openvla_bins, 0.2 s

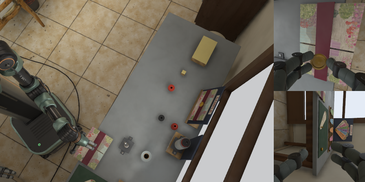R -658 436 1246, 88 40 25, 34 -16 -93, 40, tips 0 -29 146, 12 28 147, -12 28 147. L -261 298 1317, 29 42 86, -82 -35 45, 23, tips 0 21 145, 12 -18 147, -12 -20 146. Base. Camera 2189, 1 -28 -96

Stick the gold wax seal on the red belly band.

128 128 128 128 128 128 81 128 128 128 128 128 128 128 128 128 128 128 128 128 128 128 16 128 128 128 128 128 128 128 128 128 126 117 128
